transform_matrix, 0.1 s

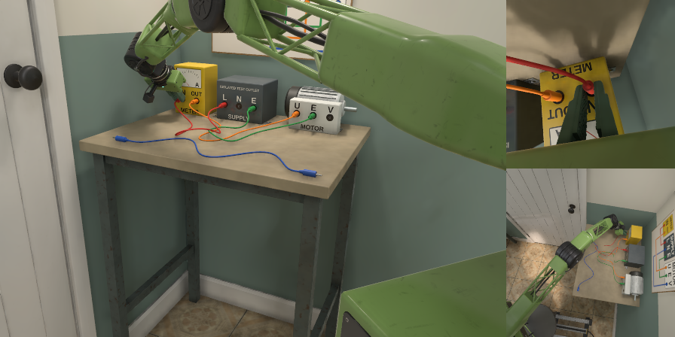R 1269 116 49, 51 -54 -67, 72 69 0, 12. Base. Camera -90 436 336, 86 -37 -35, -39 -92 3
matrix: -0.462 0.724 0.513 1.269 0.487 0.690 -0.535 0.116 -0.741 0.003 -0.671 0.049; gripper: 0.012
base: 0.000 0.000 0.000

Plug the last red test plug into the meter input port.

matrix: -0.462 0.724 0.513 1.269 0.487 0.690 -0.535 0.115 -0.741 0.003 -0.671 0.049; gripper: 0.024
base: 0.000 0.000 0.001
